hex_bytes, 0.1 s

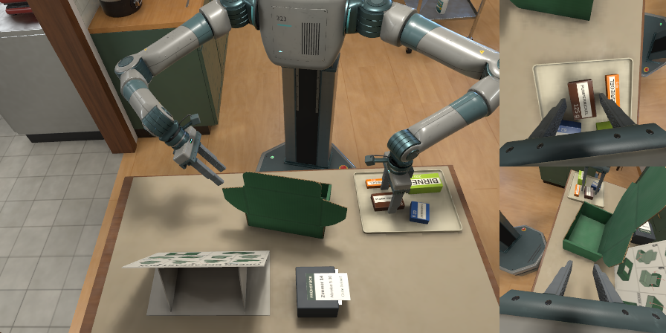R -190 964 764, 56 82 -14, -5 -14 -99, 51. L 344 1099 730, 1 100 1, -4 -1 100, 81. Base. Camera 1138, -8 77 63, 100 10 0

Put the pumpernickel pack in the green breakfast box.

8008008008008008009AE8008008008008008005E2800800800
